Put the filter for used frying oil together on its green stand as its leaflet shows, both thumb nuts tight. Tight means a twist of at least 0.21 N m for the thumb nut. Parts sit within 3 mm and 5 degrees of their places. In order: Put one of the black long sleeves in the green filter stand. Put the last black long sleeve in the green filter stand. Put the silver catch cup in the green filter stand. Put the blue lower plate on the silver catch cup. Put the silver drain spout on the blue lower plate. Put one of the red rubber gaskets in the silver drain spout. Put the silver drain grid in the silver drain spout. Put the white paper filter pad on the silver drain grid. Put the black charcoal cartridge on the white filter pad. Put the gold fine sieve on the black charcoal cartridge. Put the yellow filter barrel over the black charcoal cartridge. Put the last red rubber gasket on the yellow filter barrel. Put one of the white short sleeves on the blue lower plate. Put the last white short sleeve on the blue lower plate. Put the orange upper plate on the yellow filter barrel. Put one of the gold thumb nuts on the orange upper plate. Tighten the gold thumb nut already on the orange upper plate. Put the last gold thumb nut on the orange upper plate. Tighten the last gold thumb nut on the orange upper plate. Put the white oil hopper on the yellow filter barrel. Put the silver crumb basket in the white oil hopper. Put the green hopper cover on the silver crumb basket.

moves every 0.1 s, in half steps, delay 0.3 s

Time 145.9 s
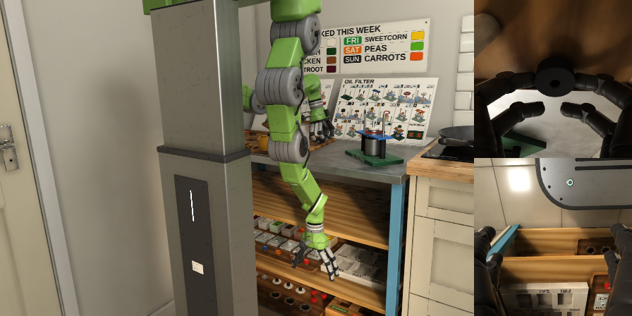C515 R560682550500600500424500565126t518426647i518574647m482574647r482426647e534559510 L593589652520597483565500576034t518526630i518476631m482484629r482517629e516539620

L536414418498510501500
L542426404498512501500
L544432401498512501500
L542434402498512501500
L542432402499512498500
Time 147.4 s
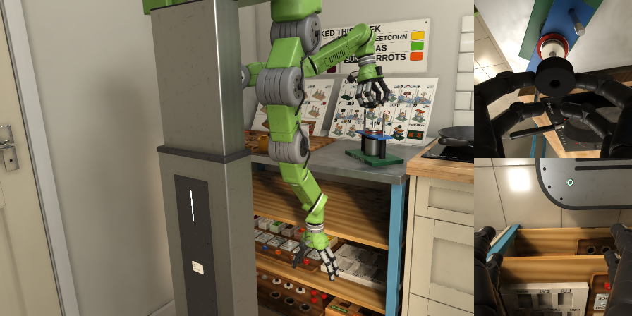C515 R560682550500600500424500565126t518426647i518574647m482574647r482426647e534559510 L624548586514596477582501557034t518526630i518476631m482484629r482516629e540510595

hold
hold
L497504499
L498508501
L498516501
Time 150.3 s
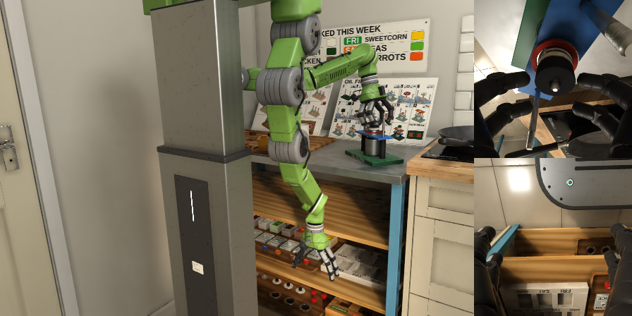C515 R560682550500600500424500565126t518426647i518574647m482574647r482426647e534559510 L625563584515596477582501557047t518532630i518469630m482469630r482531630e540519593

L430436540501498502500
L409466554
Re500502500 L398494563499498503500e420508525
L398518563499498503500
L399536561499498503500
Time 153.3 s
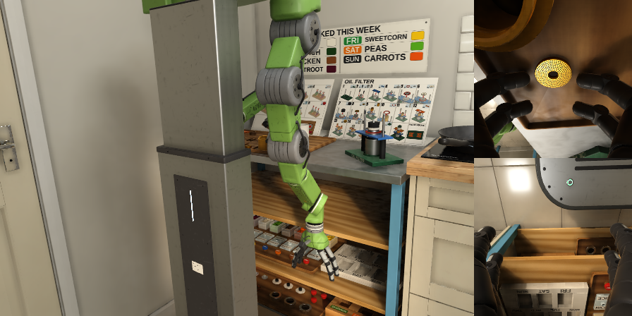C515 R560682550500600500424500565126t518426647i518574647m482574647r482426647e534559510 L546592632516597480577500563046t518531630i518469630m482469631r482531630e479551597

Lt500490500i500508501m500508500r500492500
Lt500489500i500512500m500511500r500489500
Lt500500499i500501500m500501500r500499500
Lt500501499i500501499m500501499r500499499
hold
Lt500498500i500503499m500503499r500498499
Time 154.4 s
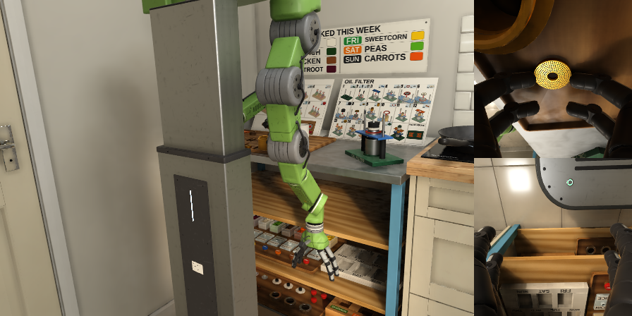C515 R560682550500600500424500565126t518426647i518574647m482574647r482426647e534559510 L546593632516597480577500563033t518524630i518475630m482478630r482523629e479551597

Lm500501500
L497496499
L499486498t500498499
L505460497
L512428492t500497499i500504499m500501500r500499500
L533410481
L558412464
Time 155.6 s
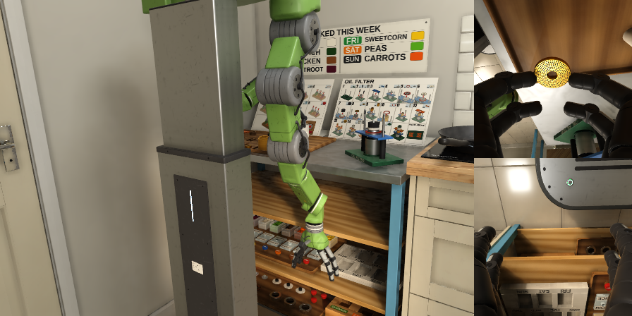C515 R560682550500600500424500565126t518426647i518574647m482574647r482426647e533559510 L555574627516597480577500563031t518523630i518475631m482480630r482520629e486538599

L604454435
L604454435501498497500
L604454435
L605454437
L605454437
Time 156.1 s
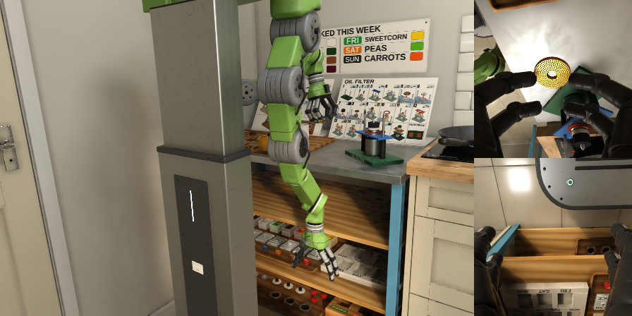C515 R560682550500600500424500565126t518426647i518574647m482574647r482426647e533559510 L585560609515597480577501563031t518523630i518475631m482480630r482520629e507526599

L605460437
L605474437
L585500448
L551534468
L521544488
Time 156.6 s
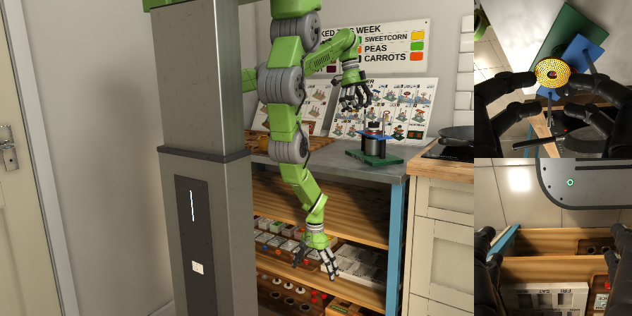C515 R560682550500600500424500565126t518426647i518574647m482574647r482426647e533559509 L612549592515597480577501564031t518523630i518475631m482480630r482520629e530512595

L503528501
hold
L497500502499500496500
hold
hold
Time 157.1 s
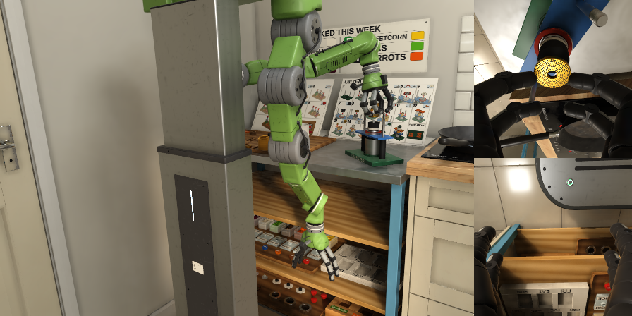C515 R560682550500600500424500565126t518426647i518574647m482574647r482426647e533559509 L625554585516597480577501564031t518523630i518476631m482480630r482520629e540508592

hold
L497504499501500502500
L497508499501500504500
L499516498
L499520498e504514499
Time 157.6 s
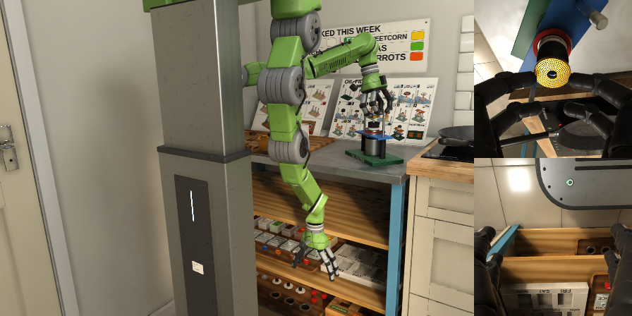C515 R560682550500600500424500565126t518426647i518574647m482574647r482426647e533559509 L625554585517596480577500564031t518523630i518475631m482480630r482520629e539509592

L497518499
L497510499
L497504499
hold
hold
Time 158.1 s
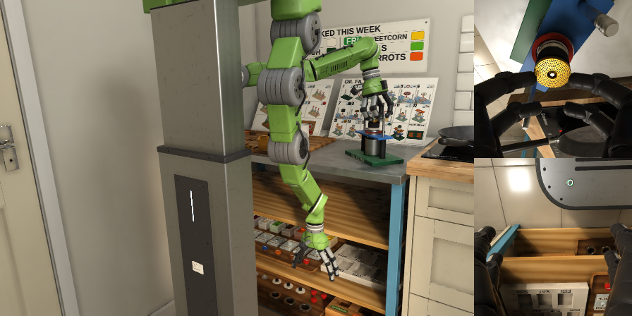C515 R560682550500600500424500565126t518426647i518574647m482574647r482426647e533560509 L626559585515597480577501564031t518523630i518475631m482480630r482520629e540511592

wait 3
Lt500499500i500502499
Lt500500501i500501500
Lt500501500i500499500m500499500r500501500
Lt500502500i500498500m500498500r500502500
Lt500503500i500497500m500497500r500503500
Lt500504500i500496500m500496500r500504500
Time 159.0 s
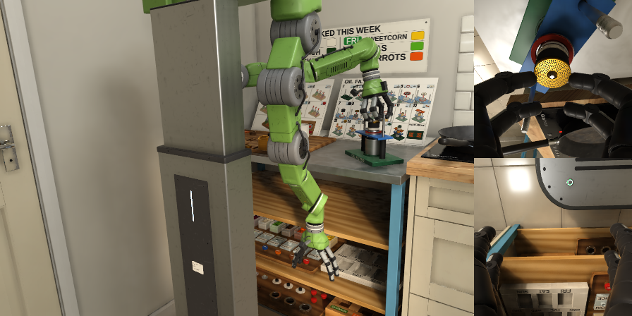C515 R560682550500600500424500565126t518426647i518574647m482574647r482426647e533560509 L626559585515597480577501564031t518523631i518476631m482480630r482520629e540511592

Lt500507500i500493501m500491500r500508500
Lt500505500i500496500m500492501r500507501
hold
Lr500503501
L497484499
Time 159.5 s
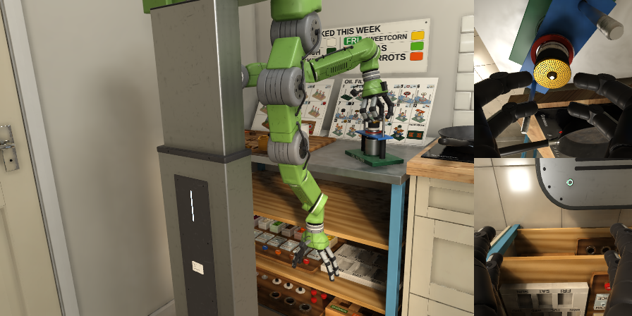C515 R560682550500600500424500565126t518426647i518574647m482574647r482426647e533560509 L626560585515597480577501564041t518528631i518471631m482475630r482525629e540511592

L497460499m500499500
L487442513
L471440536501498502500
L451454564503496505500t500502501i500498501m500498501r500502501
L437476586506496506500
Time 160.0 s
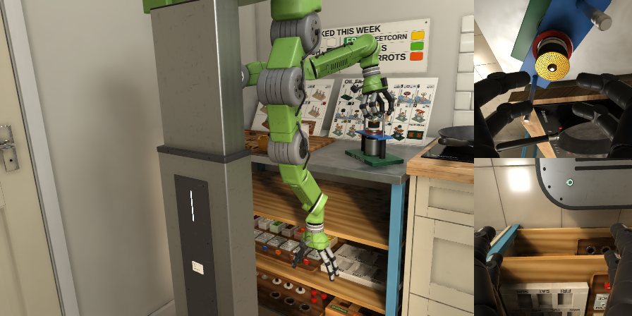C515 R560682550500600500424500565126t518426647i518574647m482574647r482426647e533560509 L626554585515597480577501564046t518531631i518469631m482470630r482531630e540510592

L429494598506496506500m500498501r500502501
L424502602506496506500
L418506596504494507500
L411514586504494507500
L404520576506496508500
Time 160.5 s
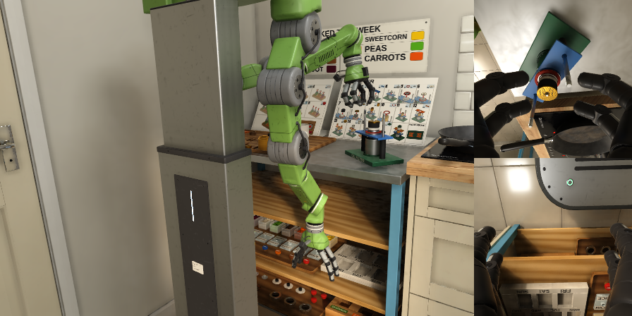C515 R560682550500600500424500565126t518426647i518574647m482574647r482426647e533560509 L612547604514598485575500566049t518533632i518467632m482468631r482532632e532509599

L398528566507496507500
Re500502500 L392532558507496507500e421522505
Re503496505 L388538549506496508500
L385542541506496508500e421536493
Re501498502 L385544536504494507500e423550489
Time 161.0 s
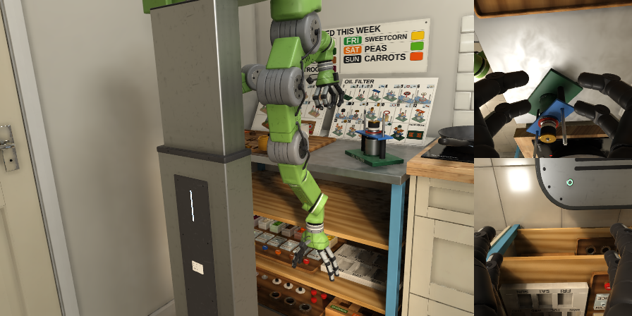C515 R560682550500600500424500565126t518426647i518574647m482574647r482426647e533560509 L588552625510599490572499570050t518533632i518467632m482467632r482533632e516515605

L386544535504494507500e426546487
Re500498500 L387542537506496508500e431546486
Re500498500 L386546535504496509500e434546484
L386544535506496508500
L391542535504496507500
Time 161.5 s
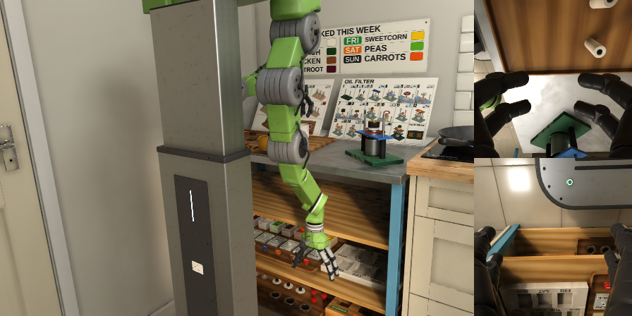C515 R560682550500600500424500565126t518426647i518574647m482574647r482426647e533560509 L560562635507600495568499573050t518533632i518467632m482467632r482533632e495526602

L396540531504496507500
L414534526503496508500
L439524517502496506500
L466514511
L483508504
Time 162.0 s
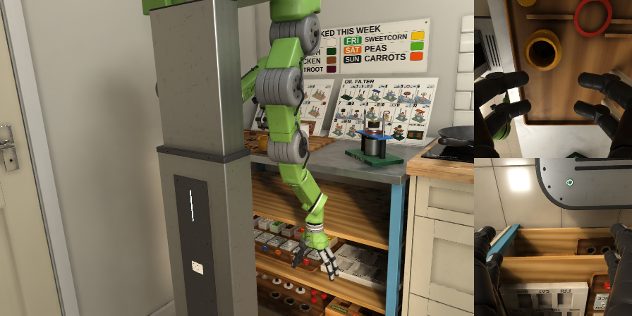C515 R560682550500600500424500565126t518426647i518574647m482574647r482426647e533560509 L532573644502600499566499575050t518533632i518467632m482467632r482533632e478536597

L496502501501500502500
hold
hold
hold
hold
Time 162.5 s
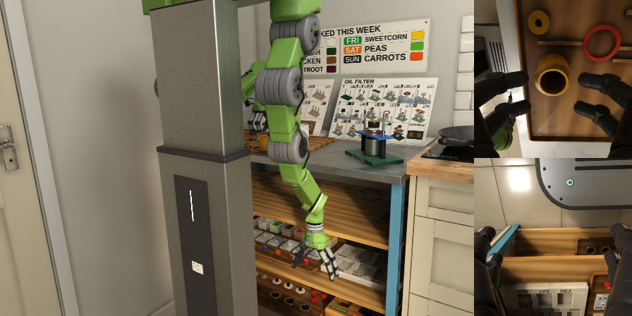C515 R560682550500600500424500565126t518426647i518574647m482574647r482426647e533560509 L526575646500600500565500576050t518533632i518467632m482467632r482533632e475539595

hold
L502500499
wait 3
L499516498
L499532498e494510494
L499538498e493508493
L499532498e493506493
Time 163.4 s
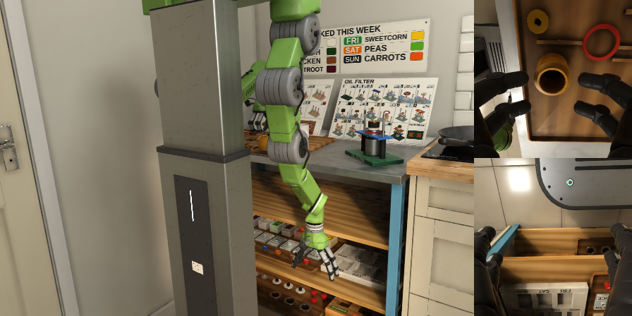C515 R560682550500600500424500565126t518426647i518574647m482574647r482426647e533560509 L526575646500600500565500576050t518533632i518467632m482467632r482533632e475539595

L499530498
L499528498
L499518498
hold
hold
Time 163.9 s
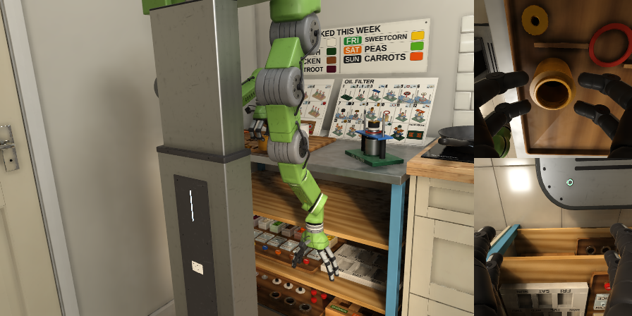C515 R560682550500600500424500565126t518426647i518574647m482574647r482426647e533559510 L526583646500600500565500576050t518533632i518467632m482467632r482533632e474542594

Lt500497499i500503499m500503499r500497499
Lt500491499i500508499m500508499r500492499
Lt500499500i500502500m500502500r500498500
Lt500496499i500506498m500506498r500494498
Lt500495498i500509497m500509497r500492497
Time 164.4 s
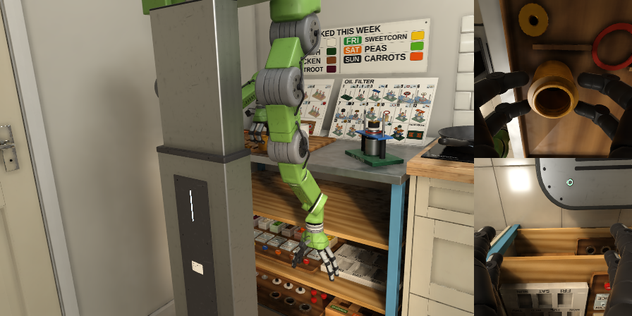C515 R560682550500600500424500565126t518426647i518574647m482574647r482426647e533559510 L526586646500600500565500576047t518531631i518468631m482468631r482531631e473543593

Lt500493497i500510496m500510496r500490496
Lt500494498m500508498
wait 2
L510474493i500509497m500509497
L527452482t500494497
L558444464t500493497i500510497r500491497
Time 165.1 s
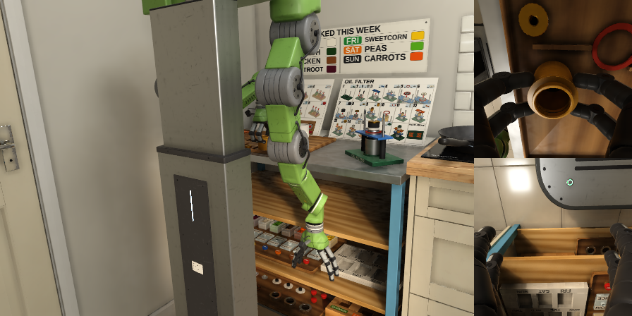C515 R560682550500600500424500565126t518426647i518574647m482574647r482426647e533559510 L526586646500600500565500576038t518527631i518473630m482474630r482526630e473543593

L584450449i500510496
L600450440m500510496e553468515
L600452438500500500500i500511496r500490497e560472515
L600454438e567472510
L599454439e570466508
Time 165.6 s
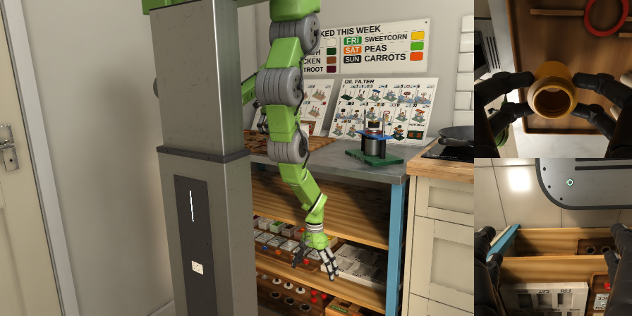C515 R560682550500600500424500565126t518426647i518574647m482574647r482426647e533559510 L537576639500600500565500576037t518527631i518473630m482474630r482526630e478536595

Re498502497 L600452440
L600452438
L600452438
L600452438
Re500502500 L599452439e580440487
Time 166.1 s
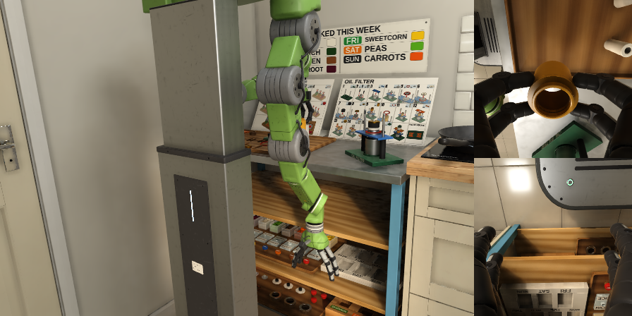C515 R560682550500600500424500565126t518426647i518574647m482574647r482426647e534559510 L563564624499600501565500576037t518527631i518473630m482474630r482526630e496527598

L599452439501500497500e581438484
L600450440
L600452440
L600452440
L597454440e587444475
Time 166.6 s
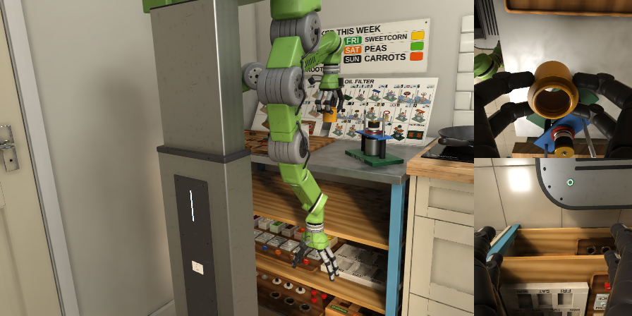C515 R560682550500600500424500565126t518426647i518574647m482574647r482426647e533559510 L590552608498600501565501576037t518527631i518474630m482474630r482526630e518512595

L590470444
L579492452
L549522472
L518546491
L501544504
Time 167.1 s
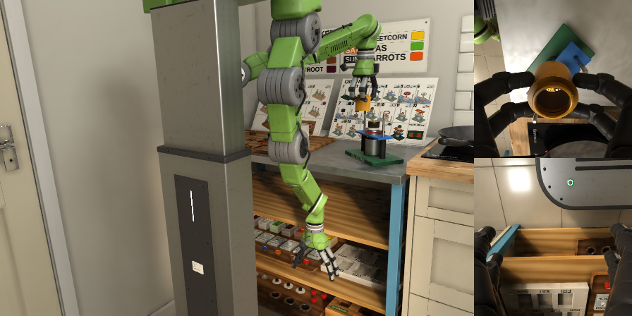C515 R560682550500600500424500565126t518426647i518574647m482574647r482426647e533560509 L613542594498600501565501576037t518527631i518474630m482474630r482526630e541496589

hold
hold
hold
L497504499502500499500
L497510499
